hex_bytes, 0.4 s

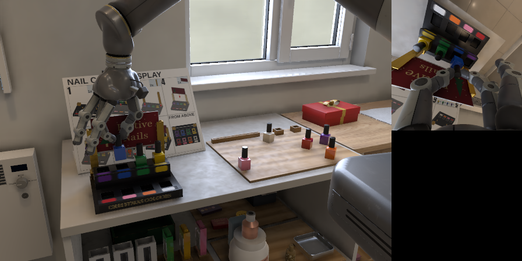R -204 299 803, -11 99 7, -70 -3 -71, 10, tips 0 -16 175, 30 95 176, 0 17 178, -30 95 176. Camera 1260, 0 34 94, 100 1 0

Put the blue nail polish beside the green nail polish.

81A7FD8C18037F47FDFFF800800800800800800800800800800800800
